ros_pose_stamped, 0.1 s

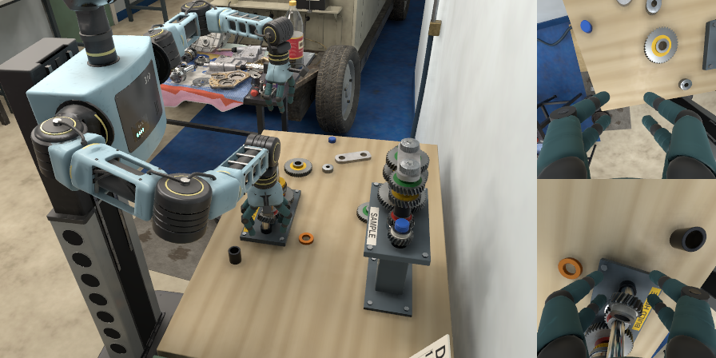R 402 -37 50, 0 0 -100, -96 -27 0, 59, tips 19 -37 131, 19 37 131, -19 37 131, -19 -37 131. L 367 384 166, 1 0 -100, -26 -97 0, 43, tips 18 30 131, 19 -30 131, -19 -30 131, -19 30 131. Base. Camera 605 -865 828, -18 78 -60, 98 19 -5
right_pose: {position: {x: 0.4017, y: -0.0366, z: 0.0497}, orientation: {x: 0.798, y: -0.603, z: 0.000, w: 0.002}}
right_gripper: {position: 0.0586}
right_thumb: {thumb_x: 0.0186, thumb_y: -0.0374, thumb_z: 0.1310}
right_index: {index_x: 0.0186, index_y: 0.0374, index_z: 0.1310}
right_middle: {middle_x: -0.0186, middle_y: 0.0374, middle_z: 0.1314}
right_ring: {ring_x: -0.0186, ring_y: -0.0366, ring_z: 0.1310}
left_pose: {position: {x: 0.3671, y: 0.3840, z: 0.1661}, orientation: {x: 0.991, y: -0.131, z: 0.003, w: 0.000}}
left_gripper: {position: 0.0431}
left_thumb: {thumb_x: 0.0183, thumb_y: 0.0298, thumb_z: 0.1309}
left_index: {index_x: 0.0186, index_y: -0.0295, index_z: 0.1310}
left_middle: {middle_x: -0.0186, middle_y: -0.0300, middle_z: 0.1311}
left_ring: {ring_x: -0.0186, ring_y: 0.0303, ring_z: 0.1310}
base: {forward: 0.0000, left: 0.0000, turn_left: 0.000}

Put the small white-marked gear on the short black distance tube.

right_pose: {position: {x: 0.3984, y: -0.0364, z: 0.0613}, orientation: {x: 0.736, y: -0.677, z: 0.000, w: 0.002}}
right_gripper: {position: 0.0591}
right_thumb: {thumb_x: 0.0186, thumb_y: -0.0377, thumb_z: 0.1310}
right_index: {index_x: 0.0186, index_y: 0.0379, index_z: 0.1310}
right_middle: {middle_x: -0.0186, middle_y: 0.0380, middle_z: 0.1314}
right_ring: {ring_x: -0.0186, ring_y: -0.0372, ring_z: 0.1310}
left_pose: {position: {x: 0.3669, y: 0.3839, z: 0.1662}, orientation: {x: 0.991, y: -0.131, z: 0.003, w: 0.000}}
left_gripper: {position: 0.0435}
left_thumb: {thumb_x: 0.0183, thumb_y: 0.0299, thumb_z: 0.1309}
left_index: {index_x: 0.0186, index_y: -0.0299, index_z: 0.1311}
left_middle: {middle_x: -0.0186, middle_y: -0.0300, middle_z: 0.1312}
left_ring: {ring_x: -0.0186, ring_y: 0.0302, ring_z: 0.1311}
base: {forward: 0.0002, left: 0.0000, turn_left: 0.000}
